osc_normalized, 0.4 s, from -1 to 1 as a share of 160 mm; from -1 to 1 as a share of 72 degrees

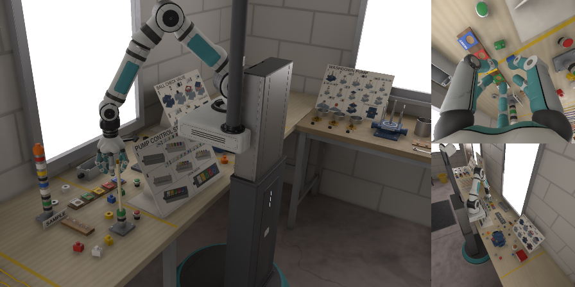R 378 356 911, 0 1 -100, -7 100 1, 41, tips 0 -29 147, 27 -8 146, 17 23 147, -16 22 146, -27 -9 146. Base. Camera -692 1415 1744, 45 -78 -43, -86 -51 4

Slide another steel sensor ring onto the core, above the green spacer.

[0.097, -0.588, -0.017, -0.001, -0.001, -0.134, 0.49, 0.000, 0.000, 0.000, 0.000, 0.000, 0.000, 0.000, 0.000, 0.000, 0.000, 0.000, 0.000, 0.000, 0.000, 0.000, 0.000, 0.000, 0.000]
